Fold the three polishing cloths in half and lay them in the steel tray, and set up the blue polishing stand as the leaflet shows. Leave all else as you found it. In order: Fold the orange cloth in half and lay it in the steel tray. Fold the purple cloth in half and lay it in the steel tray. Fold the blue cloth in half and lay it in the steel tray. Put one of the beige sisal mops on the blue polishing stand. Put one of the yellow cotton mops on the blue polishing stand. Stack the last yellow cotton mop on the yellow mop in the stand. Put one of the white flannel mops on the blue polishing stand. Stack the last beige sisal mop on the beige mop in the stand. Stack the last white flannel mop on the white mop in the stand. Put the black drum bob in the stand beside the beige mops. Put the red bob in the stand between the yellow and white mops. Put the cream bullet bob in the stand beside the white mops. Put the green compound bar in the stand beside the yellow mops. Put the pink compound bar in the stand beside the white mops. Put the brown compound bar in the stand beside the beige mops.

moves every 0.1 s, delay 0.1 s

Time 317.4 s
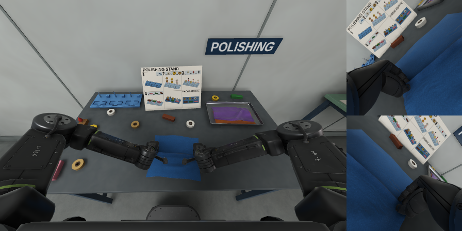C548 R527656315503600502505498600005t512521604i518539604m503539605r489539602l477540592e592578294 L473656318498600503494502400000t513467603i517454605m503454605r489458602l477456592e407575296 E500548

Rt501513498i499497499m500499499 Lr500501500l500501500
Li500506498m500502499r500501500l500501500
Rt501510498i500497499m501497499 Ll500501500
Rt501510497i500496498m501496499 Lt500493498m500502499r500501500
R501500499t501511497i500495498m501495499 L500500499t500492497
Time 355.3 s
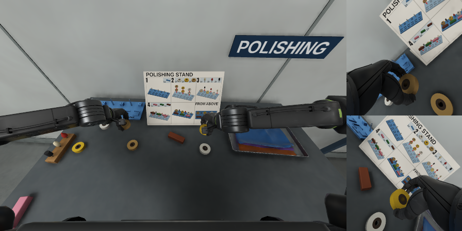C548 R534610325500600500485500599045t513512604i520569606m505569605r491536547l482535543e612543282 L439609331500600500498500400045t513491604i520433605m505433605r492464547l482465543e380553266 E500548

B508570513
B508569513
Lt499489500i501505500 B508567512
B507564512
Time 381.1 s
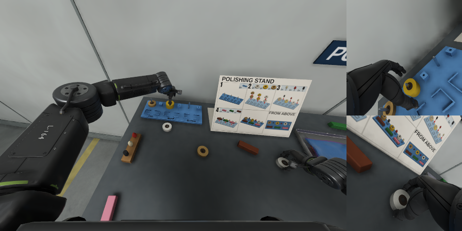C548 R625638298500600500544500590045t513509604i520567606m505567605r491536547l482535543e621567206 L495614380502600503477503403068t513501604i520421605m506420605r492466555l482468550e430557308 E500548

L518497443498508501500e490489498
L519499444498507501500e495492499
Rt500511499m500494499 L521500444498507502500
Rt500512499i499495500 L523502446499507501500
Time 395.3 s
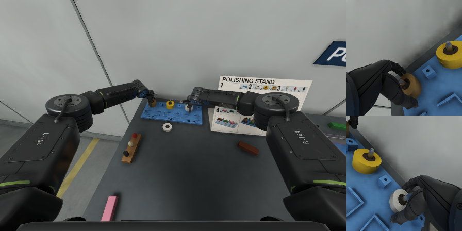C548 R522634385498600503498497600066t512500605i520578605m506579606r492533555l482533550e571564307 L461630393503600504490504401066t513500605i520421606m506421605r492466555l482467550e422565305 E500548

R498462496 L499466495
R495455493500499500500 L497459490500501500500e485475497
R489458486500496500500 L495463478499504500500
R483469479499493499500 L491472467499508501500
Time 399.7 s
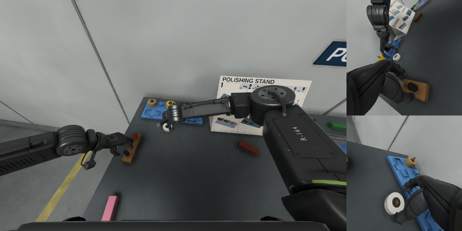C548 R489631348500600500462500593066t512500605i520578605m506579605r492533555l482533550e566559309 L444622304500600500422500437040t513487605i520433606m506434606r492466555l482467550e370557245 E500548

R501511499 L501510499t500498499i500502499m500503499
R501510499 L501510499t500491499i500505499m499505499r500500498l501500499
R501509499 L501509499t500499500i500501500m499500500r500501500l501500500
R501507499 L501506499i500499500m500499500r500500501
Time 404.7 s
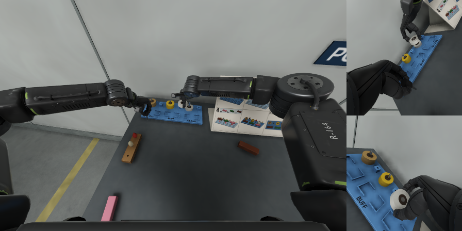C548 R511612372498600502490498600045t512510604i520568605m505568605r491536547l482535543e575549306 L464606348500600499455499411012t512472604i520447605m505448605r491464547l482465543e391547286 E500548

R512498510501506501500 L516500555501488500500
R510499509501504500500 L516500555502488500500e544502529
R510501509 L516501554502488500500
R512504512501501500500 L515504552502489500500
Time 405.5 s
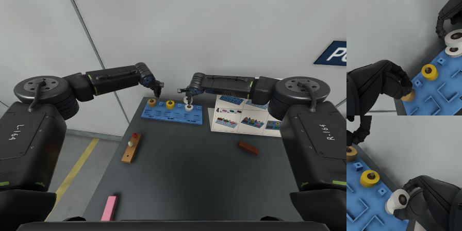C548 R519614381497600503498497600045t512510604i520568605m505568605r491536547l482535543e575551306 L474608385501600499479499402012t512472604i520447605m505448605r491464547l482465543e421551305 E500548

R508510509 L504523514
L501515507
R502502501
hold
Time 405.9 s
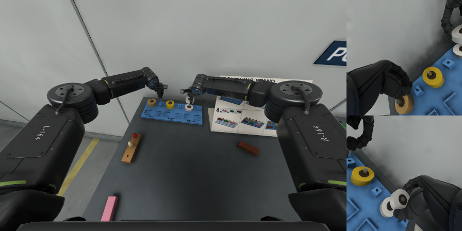C548 R522617385497600503498497600045t512510604i520568605m505568605r491536547l482535543e575554306 L476616391501600499480499402012t512472604i520447605m505448605r491464547l482465543e429557307 E500548

hold
L500500498501500501500
hold
hold
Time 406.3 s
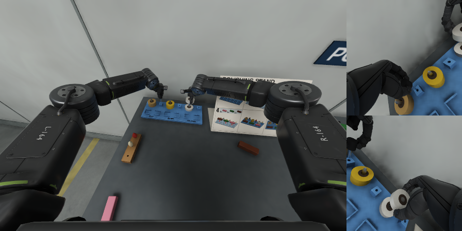C548 R522618385497600503498497600045t512510604i520568605m505568605r491536547l482535543e575554306 L476617392500600500481500402012t512472604i520447605m505448605r491464547l482465543e429558307 E500548

hold
L499499499
hold
hold
R499499498 L500499498
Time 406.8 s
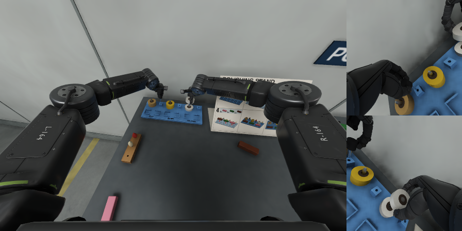C548 R522618385497600503498497600045t512510604i520568605m505568605r491536547l482535543e575554306 L476617392500600500481500402012t512472604i520447605m505448605r491464547l482465543e429558307 E500548

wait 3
R500502499
R500505499
R501509499
R500512498
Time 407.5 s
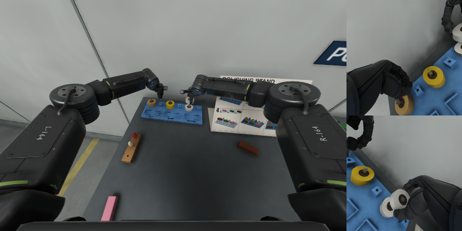C548 R522618385497600503498497600045t512510604i520568605m505568605r491536547l482535543e574555306 L476617392500600500481500402012t512472604i520447605m505448605r491464547l482465543e429558307 E500548

R500513498
R500514498
R500514499e492506503
R500513499e493505502
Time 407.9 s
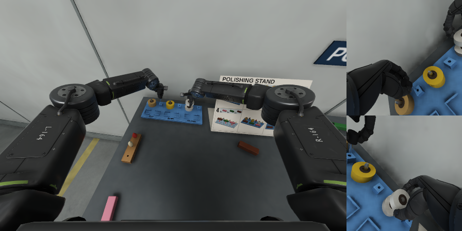C548 R522623385497600503498497600045t512510604i520568605m505568605r491536547l482535543e574557306 L476617392500600500481500402012t512472604i520447605m505448605r491464547l482465543e429558307 E500548

R500512499
R500511498
R500509498 Lt500487496i499508497
R500506498
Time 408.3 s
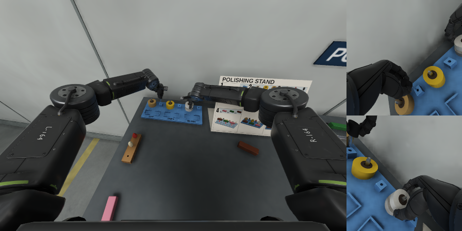C548 R522628385497600503498497600045t512510604i520568605m505568605r491536547l482535543e572559307 L476617392500600500481500402012t512472604i520447605m505448605r491464547l482465543e429558307 E500548

R500503499
hold
hold
hold
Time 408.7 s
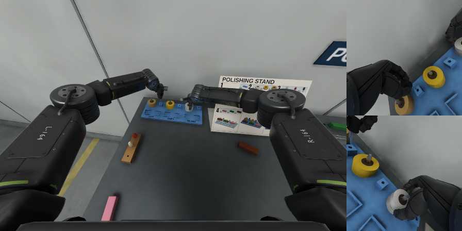C548 R522630385497600503498497600045t512511604i520568605m505568605r491536547l482535543e572561307 L476617392500600500481500402012t511473604i520448604m505448605r491464547l482465543e429558307 E500548

Rt500505500i500497500m500498500
Rt501500500i500499500m500499500
Rt500499500i500501500m500501500 Lt503486495
Rt500499500i500502500m500502500
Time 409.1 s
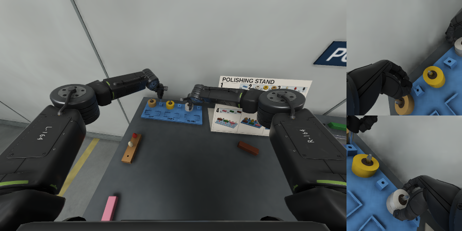C548 R522630385497600503498497600047t512509604i520568605m505568605r491536547l482535543e572561307 L476617392500600500481500402012t511473604i520448604m505448605r491464547l482465543e429558307 E500548

Rt500499500i500503500m500503500
Rt500498500i500503500m500503500
Rt500492500i500508500m500508500r500500502l500499502
Rt500492500r500499503
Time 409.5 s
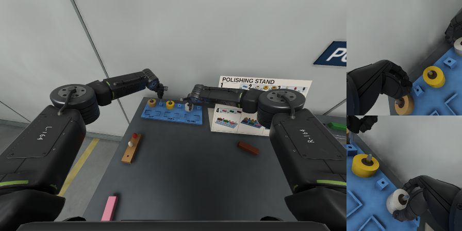C548 R522630385497600503498497600052t512507604i520572605m505572605r491536547l482535543e572561307 L476617392500600500481500402012t512472604i520447604m505448605r491464547l482465543e429558307 E500548

Rr500499506l501498505
Ri500502500r500499505l500500503
Rr500500503l500500503
Rr500500502
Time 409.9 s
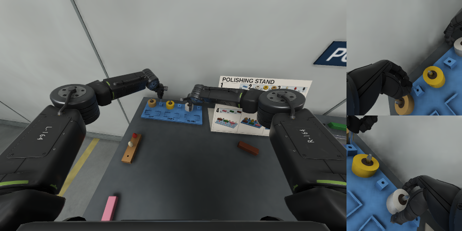C548 R522630385497600503498497600066t512500605i520579605m505578605r491534553l481534548e572561307 L476617392500600500481500402012t512472604i520447604m505448605r491464547l482465543e429558307 E500548

hold
Rl501500501
Rr500500501
hold
Rr500499501l500499501 L500500498
L499501498
L499502498
L499503498
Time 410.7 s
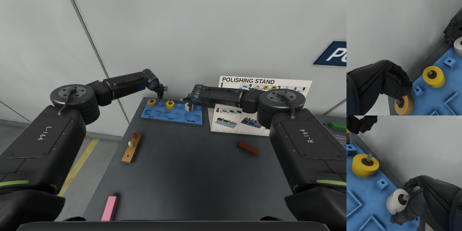C548 R522630385497600503498497600066t512500604i520579605m505578605r491534556l482533550e572561307 L476618392500600500480500402012t512472604i520447604m505448605r491464547l482465543e429558307 E500548

L499504498
L499505498
L499506499
L500506499
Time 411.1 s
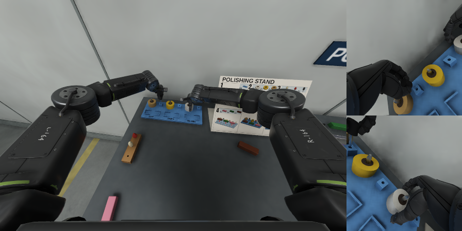C548 R522630385497600503498497600066t512500604i520579605m505578605r491533556l482533550e572561307 L476619391500600500481500402012t512472604i520447604m505448605r491464547l482465543e429559307 E500548

L500505499
L500503498
hold
L500500498
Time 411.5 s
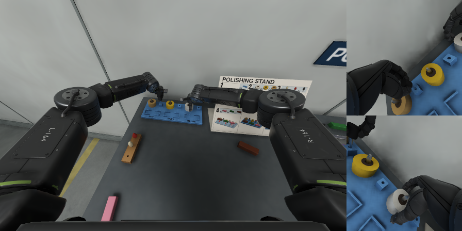C548 R522630385497600503498497600066t512500604i520579605m505578605r491533556l482533550e572561307 L476621392500600500480500402012t512472604i520447604m505448605r491464547l482465543e430560307 E500548

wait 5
L499499497
hold
hold
hold
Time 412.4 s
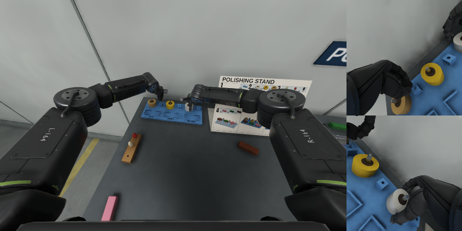C548 R522630385497600503498497600066t512500604i520579605m505578605r491533556l482533550e572561307 L475621391500600500480500402012t512472604i520447604m505448605r491464547l482465543e430560307 E500548

L499500498
L500502498
L500504498
L500505498
L500505498
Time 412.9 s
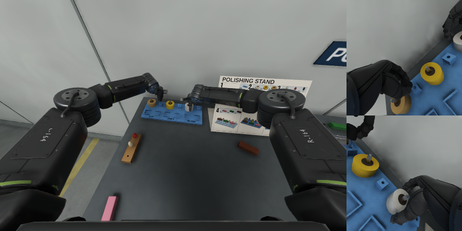C548 R522630385497600503498497600066t512500604i520579605m505578605r491533556l482533550e572561307 L475622391500600500480500402012t512472604i520447604m505448605r491464547l482465543e430561307 E500548

L500505498
L500504499
L500503499
L500502498
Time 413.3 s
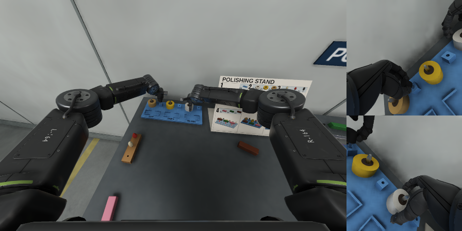C548 R522630385497600503498497600066t512500604i520579605m505578605r491533556l482533550e572561307 L475624391500600500481500402012t512472604i520447604m505448605r491464547l482465543e430562307 E500548

hold
Lt502487496m500507497
hold
hold
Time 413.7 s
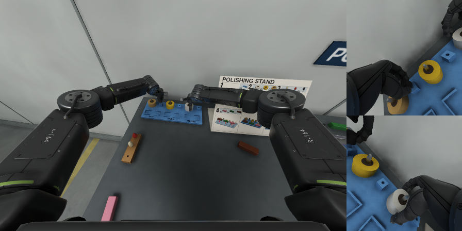C548 R522630385497600503498497600066t512500604i520579605m505578605r491533556l482533550e572561307 L476625391500600500481500402012t512472604i520447604m505448605r491464547l482465543e430563307 E500548

Lt501493498i499504499m500503498
Lt500499500i500499500m500499500
Lt500501500
Lt500501500i500498500m500498501
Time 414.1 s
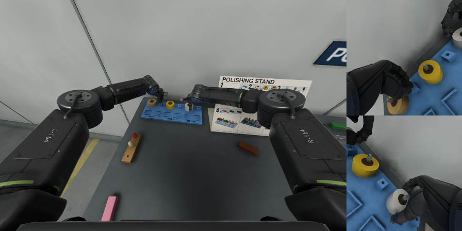C548 R522630385497600503498497600066t512500604i520579605m505578605r491533556l482533550e572561307 L475625391500600500481500402014t512473604i520447605m505447604r491464547l482465543e430563307 E500548

Lt500502500i500498500m500498500
Lt500502500i500497500m500497500
Lt500509500i500491500m500492500r500501503l500501503
Lt500509500i500493500m500492500
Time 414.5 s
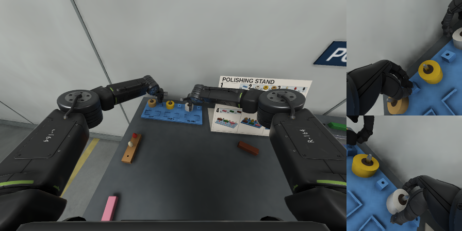C548 R522630385497600503498497600066t512500604i520579605m505578605r491533556l482533550e572561307 L475625391500600500481500402019t512476604i520444605m505445605r491464547l482465543e430563307 E500548

Lr500502506l500501505
Lr500501504
Lr500500503
Lr500500502l500500501
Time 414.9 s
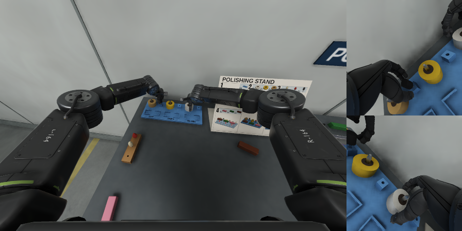C548 R522630385497600503498497600066t512500604i520579605m505578605r491533556l482533550e572561307 L476625391500600500481500402035t512484604i520437605m505437605r492466553l481466547e430563307 E500548

Ll501500501
Lr500500502
hold
Lr500500501l500500501
hold
Ll500501501
R500493498 L500495498
R500482498 L500487498
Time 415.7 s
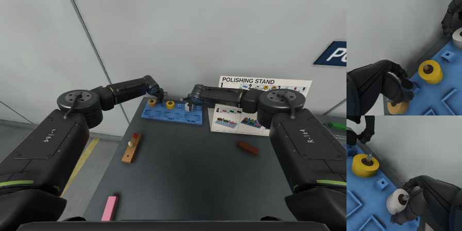C548 R522630385497600503498497600066t512500604i520579605m505578605r491533556l482533550e572561307 L476625391500600500480500402035t512485604i520437605m505437605r492466556l482467550e430563307 E500548

R498468496 L499476498e498487501
R493456492 L497466497e495482501
R483456483499498500500 L492463494e488479499
R471465473499493499500 L485468490
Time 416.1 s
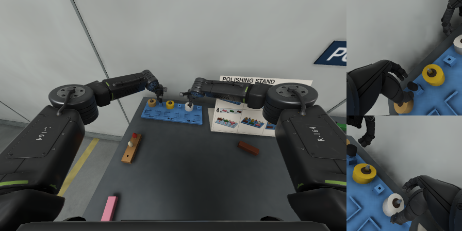C548 R521619383497600504498496600066t512500604i520579605m505578605r491533556l482533550e574556306 L475617391500600500481500402035t512485604i520437605m505437605r492466556l482467550e428558307 E500548

R461479464498490498500e495485501 L478477486500498499500
R456488460498489498500e491487502 L470486483499497499500
R456492459498489499500 L463492479499495500500
R457495460498490499500 L455495475499495500500
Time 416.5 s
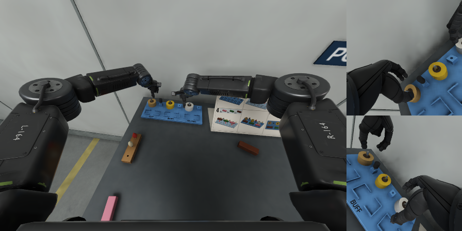C548 R508611372499600502488498599066t512500604i520579605m505578605r491533556l482533550e574549306 L467609387500600500483500401035t512485604i520437605m505437605r492466556l482467550e419552304 E500548

R456495461498490499500 L450496471500495500500
R455496461499491499500 L446496469500495500500
R452497462499491500500e474497506 L446495469500495500500e455494469
R451499464499490500500e470498506 L447495469499495500500
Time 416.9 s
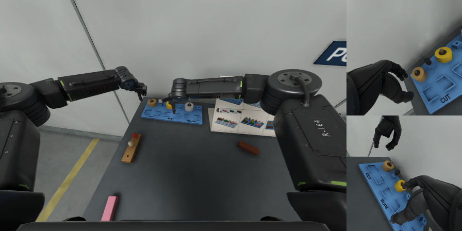C548 R493610359500600501476499597066t512500604i520579605m505578605r491533556l482533550e569547308 L450608377500600501489501401035t512485604i520437605m505437605r492466556l482467550e403550296 E500548

R450500465499490500500e466500506 L449496470499495500500
R449501466500490500500e463502505 L450496471499495500500
R448501466500491501500e461504504 L451497470499495500500
R448501466500491501500e460504502 L453497466499495500500
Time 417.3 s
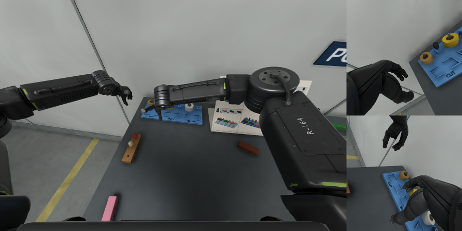C548 R476610347501600500465500594066t512500604i520579605m505578605r491533556l482533550e558547309 L433607367500600501495501400035t512485604i520437605m505437605r492466556l482467550e389548284 E500548

R452501468500491501500e464502500 L455498462499494500500
R458501471500490500500 L458498457499492501500
R466501476500492500500 L460498454499491501500
R474502481500494500500e481514499 L462499452499491501500
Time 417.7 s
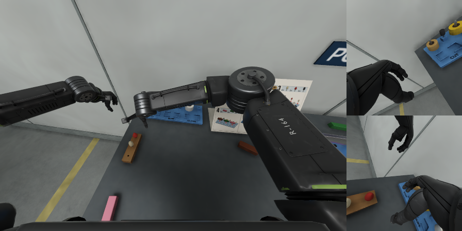C548 R460611336501600500455500589066t512500604i520579605m505578605r491533556l482533550e546547310 L417606354500600501503501400035t512485604i520437605m505437605r492466556l482467550e379549269 E500548

R480504485500497501500e486524500 L462500451499491500500
R484507488e489527500 L462500451499491500500
R487509490e489526498 L462500451500491500500
R490510491e491523498 L461500450499491500500e491514441
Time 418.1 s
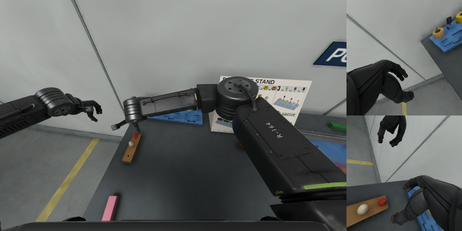C548 R452612332500600500452500587066t512500604i520579605m505578605r491533556l482533550e539553310 L404606338500600501514501401035t512485604i520437605m505437605r492466556l482467550e371552251 E500548

R492509492e492519498 L461499451499491500500
R495511493e494518498 L461500450499491500500
R496508495e495516498 L463499453499492500500
R497508495e496517497 L467499457499492500500
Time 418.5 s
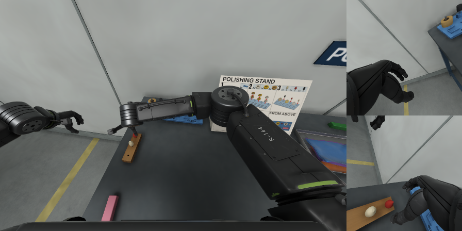C548 R449616329500600500452500587066t512500604i520579605m505578605r491533556l482533550e537560309 L391605321500600501524501403035t512485604i520437605m505437605r492466556l482467550e369557230 E500548

R497506496e496516497 L472500463499493501500
R498505497e497515497 L478500471499495501500
R499504498 L485500480500497501500
L492499489500498500500
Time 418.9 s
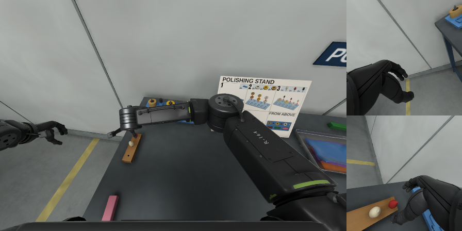C548 R448619329500600500452500588066t512500604i520579605m505578605r491533556l482533550e536566308 L381606309500600500531500405035t512485604i520437605m505437605r492466556l482467550e372561214 E500548

hold
hold
hold
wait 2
R502499499
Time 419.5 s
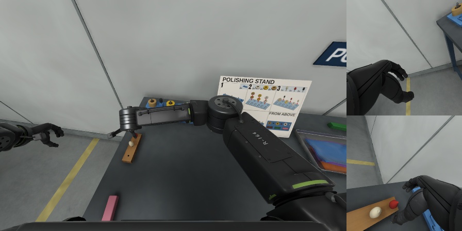C548 R448619328500600500452500588066t512500604i520579605m505578605r491533556l482533550e536567308 L380606307500600500533500405035t512485604i520437605m505437605r492466556l482467550e372562211 E500548

L502499500
R502499499
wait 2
R501501499t500503500i500497500m500497500
R501504499t500508500i500492500m500492500
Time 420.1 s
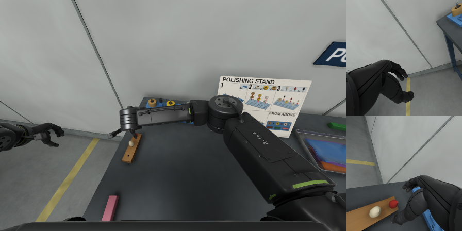C548 R448619328500600500452500588066t512500604i520579605m505578605r491533556l482533550e536567308 L380606308500600500533500405035t512485604i520437605m505437605r492466556l482467550e372562211 E500548

R501508499t500512500i500488500m500488500
R501510499t500512500i500488500m500489500
R501511499t500502500i500499500m500499500
R501512499t501508499i500497499m500496499r500500499l501500499e499514497
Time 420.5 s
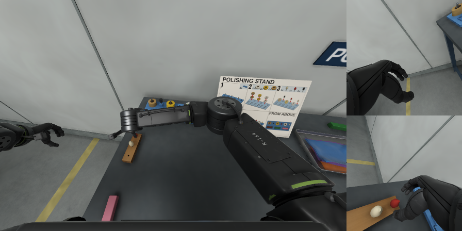C548 R448621328500600500452500587044t512510605i520567605m505567605r491533556l482533550e536569308 L380606308500600500533500405035t512485604i520437605m505437605r492466556l482467550e372562211 E500548

R501512499t500502500i500498500m500497500r501500500l501500500e499517496
R502512499t500499500i500499500m500499500e500518496
R502511499t500505500i500496500m500497500r500501500
R501510499t500501500i500499500m500499500
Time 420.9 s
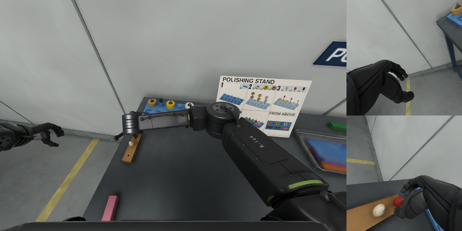C548 R448626328500600500452500587038t513514604i520565605m505564605r492533555l482533550e536573307 L380606308500600500533500405035t512485604i520437605m505437605r492466556l482467550e372562211 E500548

R501508499t500506500i500497500m500497500
R501506499t500499500i500501500m500501500
R501503499m500501500r500499500
Ri500501500
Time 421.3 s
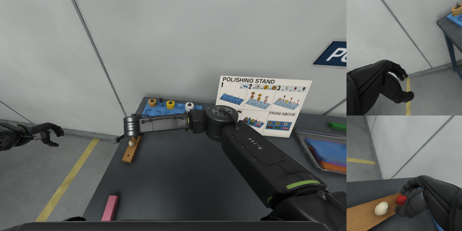C548 R448629328500600500452500587033t513517604i520563605m505563605r492534555l482533550e536576306 L380606308500600500533500405035t512485604i520437605m505437605r492466556l482467550e372562211 E500548

hold
hold
Rt500506500i500495500m500494500
Rt500511500i500489500m500489500
Rt500512500i500488500m500488500
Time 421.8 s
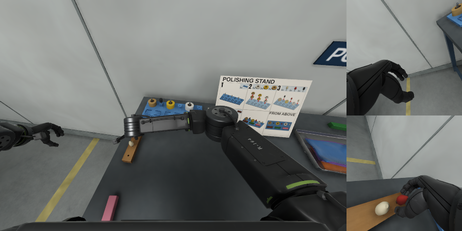C548 R448629328500600500452500588030t513518604i520561605m505561605r492533555l482533550e536576306 L380606308500600500533500405035t512485604i520437605m505437605r492466556l482467550e372562211 E500548

Rt500506500i500493500m500494500
Rt500505499i499498500m500498499
Rt501511496i499497498m500496497r500500498l500500498
Rt502516494i499494497m500494496
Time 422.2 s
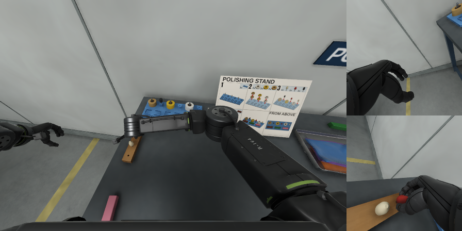C548 R448629329500600500452500588017t513525605i520554606m505554605r492533555l482533550e536576306 L380606308500600500533500405035t512485604i520437605m505437605r492466556l482467550e372562211 E500548

Rt501514495r500500497
Rt501514496i499492498m499492498l501500498
Rr500500498
Rr500500498l501500498
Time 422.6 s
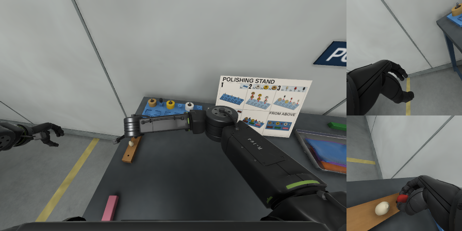C548 R448629328500600500452500588014t513527604i520554605m505553605r492533552l483533547e536576306 L380606308500600500533500405035t512485604i520437605m505437605r492466556l482467550e372562211 E500548

Rm500493497r500500498l500500498
hold
Rt501514495r500500498l500500498
hold
